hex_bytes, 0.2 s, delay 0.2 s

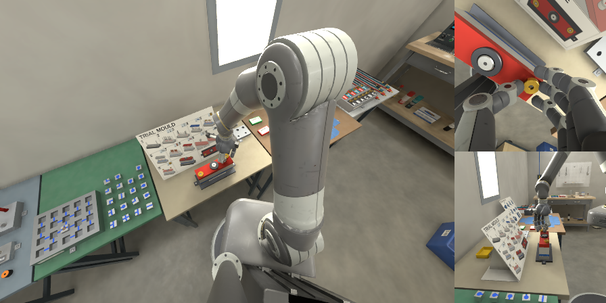R -6 721 415, 0 100 0, 41 0 91, 24, tips 0 -23 175, 30 14 176, 0 24 178, -30 14 176. Base. Camera 859, 0 85 52, 100 0 0

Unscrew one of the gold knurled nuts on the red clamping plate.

8017FA7FD8017F52A0F018007EF80F80080080080080D80D80080E80A800800800
